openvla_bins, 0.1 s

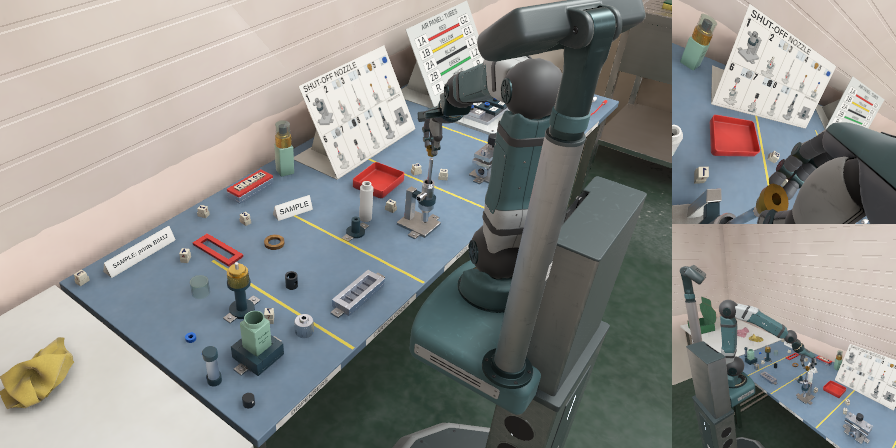R 244 -195 1592, 0 80 61, -14 -60 79, 21, tips 15 29 124, 24 66 125, 6 65 125. Base. Camera 1058, 0 -80 -60

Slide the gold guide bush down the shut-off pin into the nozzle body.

129 130 129 128 128 128 18 128 128 128 128 128 128 128 128 128 128 128 128
